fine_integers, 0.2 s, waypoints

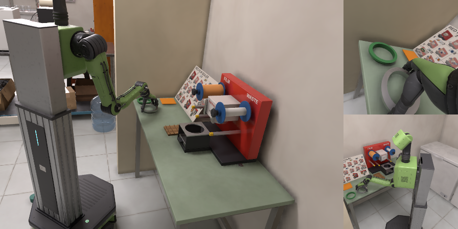R 554 -184 16, 3 0 -100, 100 -8 3, 96, tips 16 -21 118, 21 113 120, 4 113 122, -13 110 120. Base. Camera -813 -1035 775, 81 39 -44, 47 -88 8
55351,-18443,1599,22900,21139,347,9600,1588,-2126,11761,2100,11316,12032,394,11327,12170,-1253,11012,12021,0,0,0

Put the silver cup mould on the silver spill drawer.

55361,-18453,1537,22919,21138,308,9600,1501,-500,12277,2104,9787,12536,394,10309,12469,-1249,10622,12104,1,0,1
